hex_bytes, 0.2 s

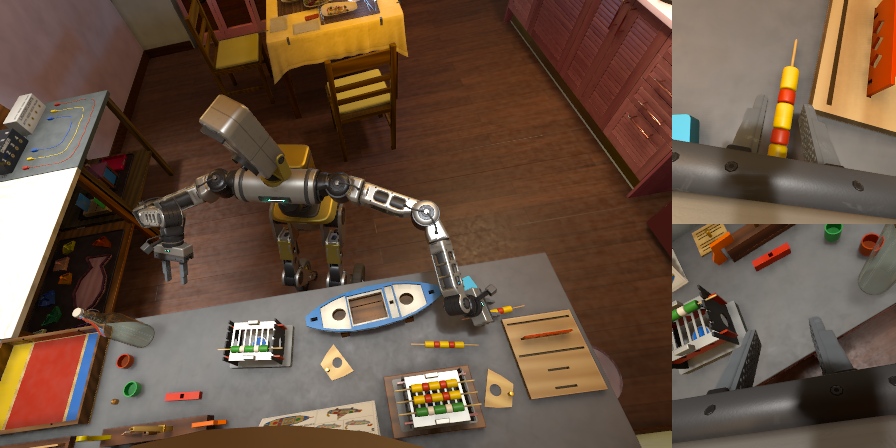R -665 941 412, -16 73 -67, -97 0 24, 50. L 356 1177 339, 70 71 13, 18 0 -98, 33. Base. Camera 1226, -13 85 52, 99 15 0

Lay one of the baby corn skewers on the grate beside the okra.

80280C7FC8008008008B3800800800800800800B33800800800
